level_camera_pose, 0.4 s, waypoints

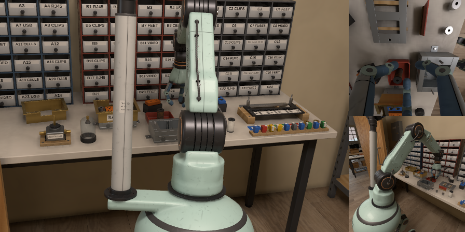R 55 636 1557, -1 100 0, -24 0 -97, 43, tips 0 -29 146, 25 15 146, -26 15 146. Base. Camera 740, 2 41 91, 100 -6 0
R514659639499600500476500403043t500500500i500500500m500500500 B500500500

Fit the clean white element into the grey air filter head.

R551659633500600500446500416043i501501500
